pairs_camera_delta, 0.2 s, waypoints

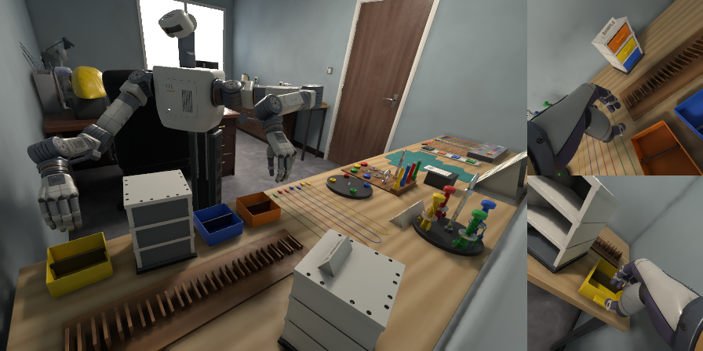R -513 128 643, 11 97 21, 63 9 -77, 30, tips 15 24 125, 20 69 125, 4 69 125, -12 70 122, -28 72 109. L 40 0 764, -7 91 40, -51 -38 77, 30, tips 15 -24 124, 23 -69 125, 6 -69 125, -10 -40 66, -21 -39 59. Base. Camera 1314, 8 -89 -44

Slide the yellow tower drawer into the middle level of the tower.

R: position x=-2 y=+19 z=-6 rotation rx=+0.0 ry=-0.3 rz=-0.1 grip=-1 thumb thumb_x=+0 thumb_y=+0 thumb_z=+0 index index_x=+0 index_y=+0 index_z=+0 middle middle_x=+0 middle_y=+0 middle_z=+0 little little_x=+0 little_y=+0 little_z=+0 | L: position x=+1 y=+0 z=-2 rotation rx=-0.2 ry=+0.0 rz=-0.1 grip=+1 thumb thumb_x=+0 thumb_y=+0 thumb_z=+0 index index_x=+0 index_y=-1 index_z=+0 middle middle_x=+0 middle_y=+0 middle_z=+0 ring ring_x=+0 ring_y=+0 ring_z=+0 little little_x=+0 little_y=+0 little_z=+0 | base forward=+0 left=+0 turn_left=+0.0
